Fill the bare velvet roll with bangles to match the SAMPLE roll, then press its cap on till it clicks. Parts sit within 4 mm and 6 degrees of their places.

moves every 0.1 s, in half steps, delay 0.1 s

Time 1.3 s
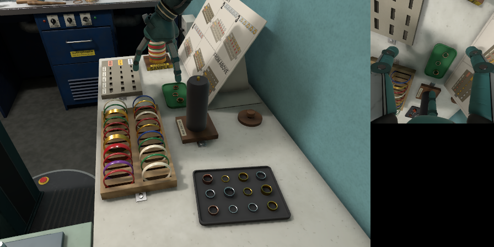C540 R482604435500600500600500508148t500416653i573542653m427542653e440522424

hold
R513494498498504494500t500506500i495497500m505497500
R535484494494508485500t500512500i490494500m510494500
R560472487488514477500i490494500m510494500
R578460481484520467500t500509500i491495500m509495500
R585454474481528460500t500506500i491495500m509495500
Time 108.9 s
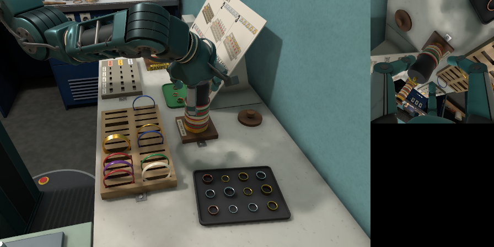C540 R504588379508595530409519463079t500452653i540523653m458525652e428557383

R451462493451486503500
R440500491451486503500
R440528489451486503500
R446540487451486503500
R454552486452486505500
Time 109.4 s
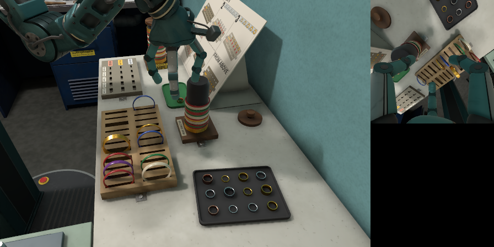C540 R491585375506599485415497448080t500452653i542524653m458524653e420567393

R460556489452488505500
R464560494451488503500
R466564497450488502500
R470570499448486503500
R477570502451486503500
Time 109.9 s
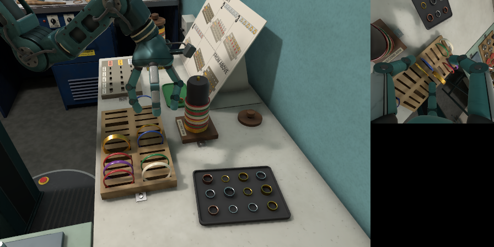C540 R481600371507582443421470446080t500452653i542524653m458524653e402579405

R485560506455488503500
R490548507462490502500
R495536506474492501500
R497524502486496500500
R498512501494498499500
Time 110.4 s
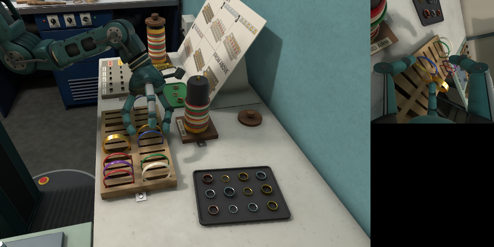C540 R478613372512558420427451453080t500452653i542524653m458524653e392583410

hold
hold
hold
Rt500506500i495497500m505497500
Rt500512500i490494500m510494500
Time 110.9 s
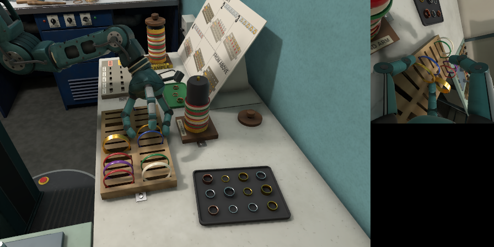C540 R477614372513557419427450453079t500452653i541524653m459524653e392583410

Rt500503499i496498499m504498499
Rt500505498i494496498m508495498
R500488500t500505498i495497498m510495497
R500468500t500509499i494496499m510494498
R502452499509502499500
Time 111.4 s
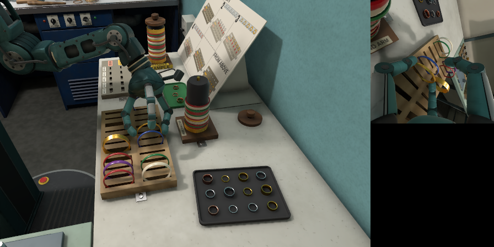C540 R477611372513557419427450453067t500455652i531518651m462522652e392583410

R501442494524506500500
R505438489539512499500
R507442490546514499500
R510444490549514497500
R514446492550514498500
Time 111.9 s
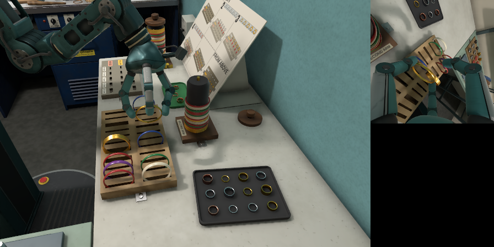C540 R479596371508581443422469446065t500456653i529517651m462522652e405578404

R519448496550514498500
R523452501550514498500
R528458505550514498500
R535466507550514498500
R541476513550514498500
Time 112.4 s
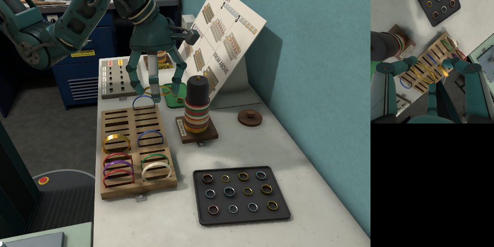C540 R485585372504599485414496448065t500456653i529517651m462522652e419568391

R545484515550514498500
R547494518550512498500
R549502521551514496500
R549510521551514496500
R549518524549514497500
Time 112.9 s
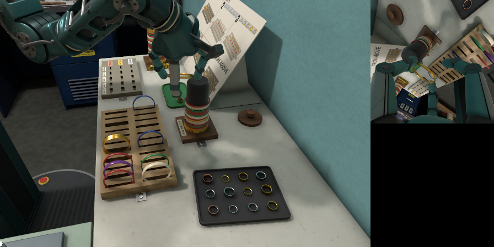C540 R498583379507595532409519463065t500456653i529517651m462522652e425559381

R542522521545512497500
R530522515537510496500
R519516509525508497500
R508508504510506497500
R501502502
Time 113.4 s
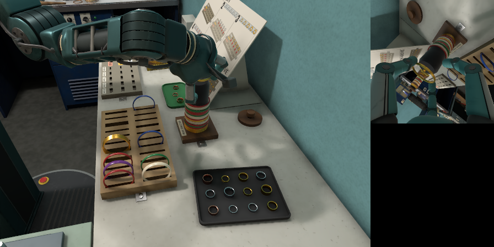C540 R506587383512581557407529478065t500456653i529517651m462522652e426557378

R498502501499500498500
hold
hold
hold
R500514500502500499500
R498530501503500498500
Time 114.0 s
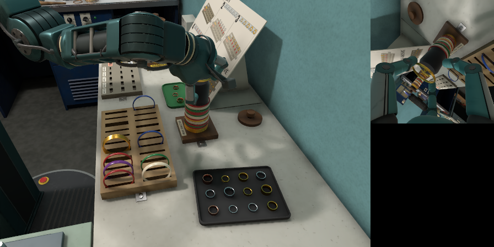C540 R506588383512581557407529478065t500456653i529517651m462522652e425558378

R498538501
R500540500
R500546500
R501552502t500506499m507496499
R501542502t500502500m502499500
